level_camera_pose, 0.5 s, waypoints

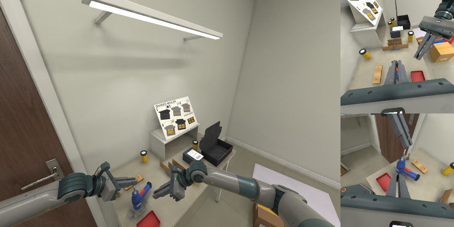R -70 601 381, -73 68 5, 7 0 100, 7. L -184 542 408, 54 63 56, 72 0 -70, 7. Base. Camera 1568, 0 39 92, 100 0 0
R483650345427568505507500600007 L454636352554563556572500430007 B500500500

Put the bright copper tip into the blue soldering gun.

R483650345427568505507500600000 L454639352554563556572500430000
